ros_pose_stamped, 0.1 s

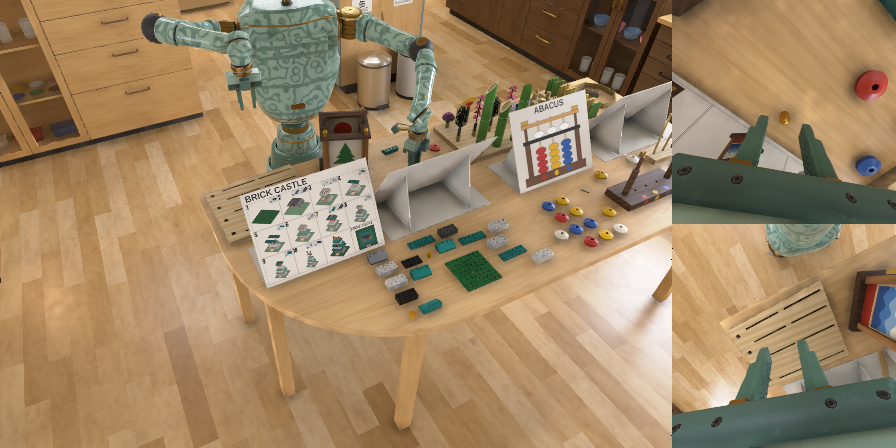R 406 -206 334, 1 0 -100, -1 100 0, 32. L 545 367 78, -2 0 -100, -65 76 1, 38. Base. Camera 1953 -244 1209, -71 15 -69, 23 97 -2
right_pose: {position: {x: 0.4058, y: -0.2061, z: 0.3343}, orientation: {x: -0.004, y: 1.000, z: 0.001, w: 0.004}}
right_gripper: {position: 0.0321}
left_pose: {position: {x: 0.5450, y: 0.3673, z: 0.0784}, orientation: {x: 0.346, y: -0.938, z: -0.005, w: 0.008}}
left_gripper: {position: 0.0381}
base: {forward: 0.0000, left: 0.0000, turn_left: 0.000}

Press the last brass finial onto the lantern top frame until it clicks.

right_pose: {position: {x: 0.4057, y: -0.2060, z: 0.3343}, orientation: {x: -0.004, y: 1.000, z: 0.001, w: 0.004}}
left_pose: {position: {x: 0.5451, y: 0.3663, z: 0.0583}, orientation: {x: 0.353, y: -0.936, z: -0.002, w: 0.005}}
